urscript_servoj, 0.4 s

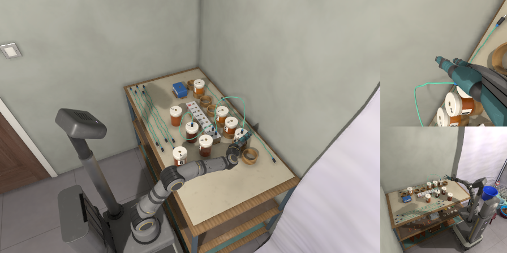R joints -2 31 0 79 106 42 14, 676 172 233, 30 90 31, 82 -8 -56, 41, tips 58 74 73, 29 123 78, 5 132 82. Torso joints 367. Base. Camera 59 -500 1187, 30 61 -73, 90 -43 0
servoj([-0.0353, 0.5459, -0.0016, 1.3874, 1.8467, 0.7365, 0.2487])
rq_move(126)
set_thumb([0.058, 0.074, 0.073])
set_index([0.029, 0.123, 0.078])
set_middle([0.005, 0.132, 0.082])
set_torso([0.367])
set_base([0.000, 0.000, 0.0000])

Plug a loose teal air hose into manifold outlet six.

servoj([-0.0031, 0.5501, 0.0011, 1.4143, 2.0159, 0.5870, 0.3098])
rq_move(127)
set_thumb([0.059, 0.073, 0.073])
